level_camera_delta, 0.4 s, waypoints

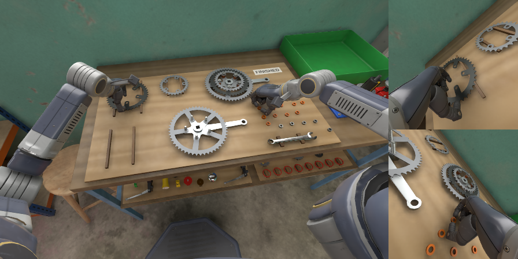R 254 537 457, 0 100 0, -55 0 83, 7, tips 17 30 105, 18 61 105, 7 44 72, -10 40 64, -21 39 58. L -266 507 466, 0 100 0, 14 0 -99, 35, tips 15 -12 111, 15 -82 112, 6 -44 74, -10 -41 66, -21 -39 60. Base. Camera 541, 0 83 56, 100 0 0

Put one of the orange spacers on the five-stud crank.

R500500500500500500504t500498501i500501502m500500502r500500502l500500501 L500500500500500500499t500500500i500500500m500500500l500500500 B500500500
